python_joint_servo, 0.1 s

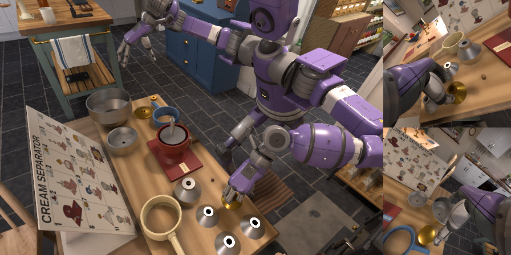R joints 137 56 -71 107 76 -95 52, 542 -234 299, 1 0 -100, 100 -9 1, 96, tips 15 -12 123, 21 106 124, 4 106 125, -13 107 122. L joints 117 81 -93 131 49 -68 69, 468 297 64, 0 0 -100, -99 -17 0, 40, tips 15 -19 124, 24 -75 125, 6 -75 125, -10 -40 66. Torso joints 337. Base. Camera 788 495 667, -41 -60 -69, -84 54 4
right.servo_j([2.389, 0.978, -1.248, 1.863, 1.320, -1.658, 0.910])
right.gripper.move(0.096)
right.move_thumb(0.015, -0.012, 0.123)
right.move_index(0.021, 0.106, 0.124)
right.move_middle(0.004, 0.106, 0.125)
right.move_ring(-0.013, 0.107, 0.122)
left.servo_j([2.044, 1.416, -1.627, 2.291, 0.859, -1.181, 1.207])
left.gripper.move(0.040)
left.move_thumb(0.015, -0.019, 0.124)
left.move_index(0.024, -0.075, 0.125)
left.move_middle(0.006, -0.075, 0.125)
left.move_ring(-0.010, -0.040, 0.066)
torso.move(0.337)
base.move(0.000, 0.000, 0.000)

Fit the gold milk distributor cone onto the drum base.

left.servo_j([2.006, 1.408, -1.643, 2.283, 0.809, -1.154, 1.233])
left.move_thumb(0.015, -0.021, 0.124)
left.move_index(0.024, -0.074, 0.125)
left.move_middle(0.006, -0.074, 0.125)
